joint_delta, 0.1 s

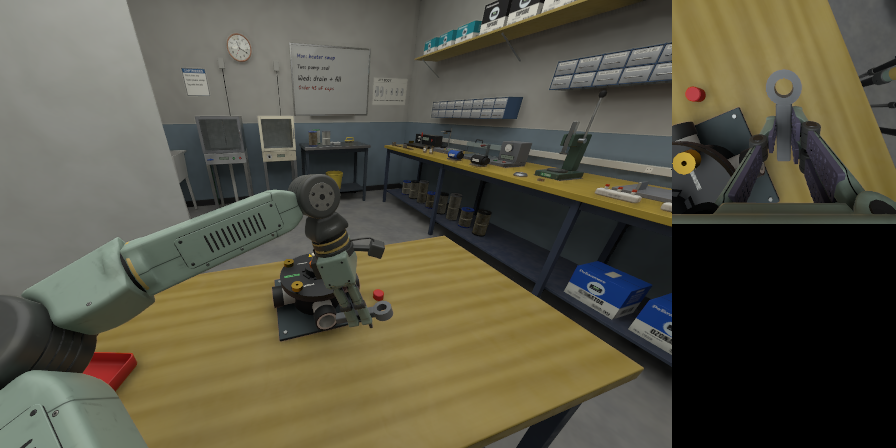R joints -36 109 67 114 48 88 37, 521 -240 118, -22 -26 -94, -82 57 4, 17. Torso joints 566. Base. Camera 237 -43 469, 80 -42 -43, -46 -89 0

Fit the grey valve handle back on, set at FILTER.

R533528468414508593459492 B500500500
